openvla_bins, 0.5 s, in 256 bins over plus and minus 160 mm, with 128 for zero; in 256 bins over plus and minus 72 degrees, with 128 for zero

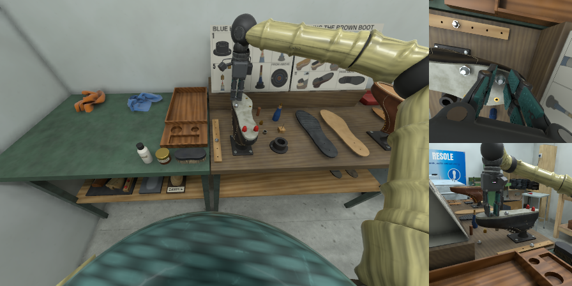R 99 -221 650, 0 67 75, 9 -74 66, 25. Camera 500, 0 -66 -75

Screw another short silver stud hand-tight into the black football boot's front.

128 128 128 128 61 53 56
